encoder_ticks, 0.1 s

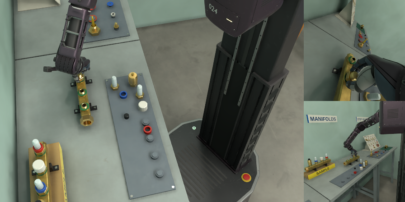R joints 72 38 -124 65 86 -79 168, 427 -353 81, 0 0 -100, -70 -71 0, 24, tips 13 20 104, 21 56 105, 5 58 105, -9 36 47, -18 35 43. Torso joints 850. Base. Camera 786 499 1123, -38 -46 -80, -77 63 0
2871,2483,635,2784,3028,1148,3961,24,13,20,104,21,56,105,5,58,105,-9,36,47,-18,35,43,850,0,0,2048

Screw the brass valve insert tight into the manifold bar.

2887,2490,606,2840,2972,1171,3936,30,13,17,104,21,60,105,5,62,105,-9,35,47,-18,35,43,851,0,0,2048
